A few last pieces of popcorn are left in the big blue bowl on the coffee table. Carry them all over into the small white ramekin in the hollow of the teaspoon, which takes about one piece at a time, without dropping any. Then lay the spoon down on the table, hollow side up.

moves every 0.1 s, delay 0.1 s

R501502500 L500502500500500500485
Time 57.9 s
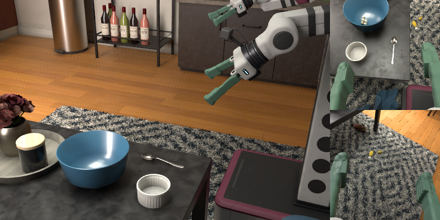C527 R545589625414550494495503600100e647552606 L525595472429567521510480598100e622540464

L498505498499500501500
R500503501 L494510496498499501470
L489517493497498503500
L483524490495498505464
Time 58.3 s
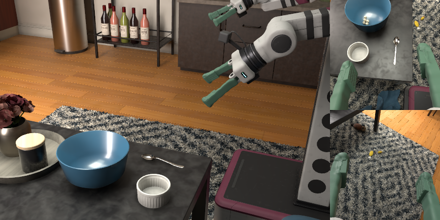C527 R545589624414550494495503600100e647552606 L524598471428567519509482598086e621541464

L478529491493499505500
L476532494493500506466
L476532501493502506500
L476531507494504506469
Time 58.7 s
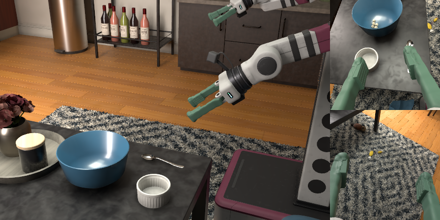C527 R545589624414550494495503600100e647552606 L514610467422562513510492599051e612549465

L477530513495506506500
L478530519495507505500
L482523516496507504500
L489516515499507502500e485506501
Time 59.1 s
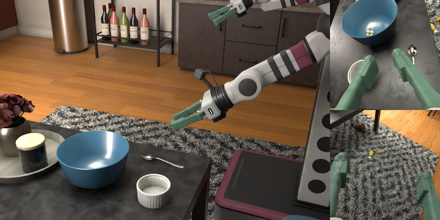C527 R545589624414550494495503600100e647552606 L504622474419556516520501598024e599557470

L494515517501507500500
L496517519501507500500
L495516516500507500500
L495518521501509500500
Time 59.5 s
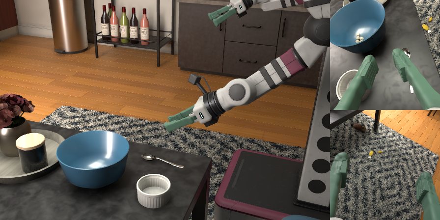C527 R545589624414550494495503600100e647552606 L501627480420555524530502595024e592560472

L495519525502510500500
L497516521501509500500
L499512515501507499500
L500508507
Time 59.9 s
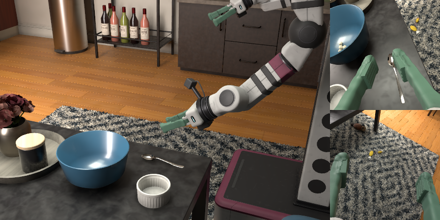C527 R545589624414550494495503600100e647552606 L499633490424554535542501591024e584563475

hold
hold
hold
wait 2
L499505500
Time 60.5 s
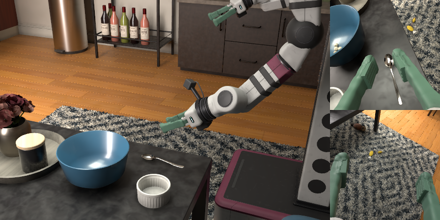C527 R545589624414550494495503600100e647552606 L499633491425555537544500590024e583563475

L499507500
L499506500
hold
hold
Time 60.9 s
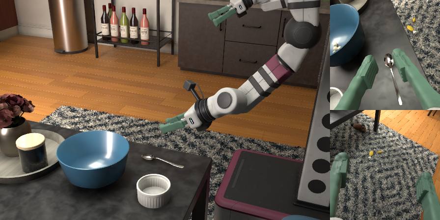C527 R545589624414550494495503600100e647552606 L499634491425555537544500590024e582563475

hold
R501504501
R501507501e504500506 L500503500e510502495
R500511501e504505507 Le514506493
R500513501e504508507 Le515508491
R501515501e504509507 Le515509490
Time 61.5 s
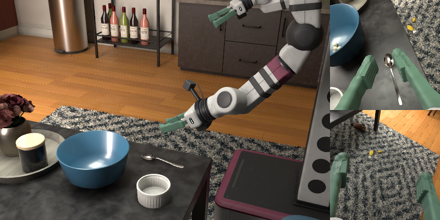C527 R545591624414550494495503600100e646554606 L499634491425555537544500590024e583565475

R501518501e504511507 Le515511489
R501521501e504514507 L500503499e515512488
R501522501e504515507 Le514513486
R500522501e504515507 L500503500e513513485
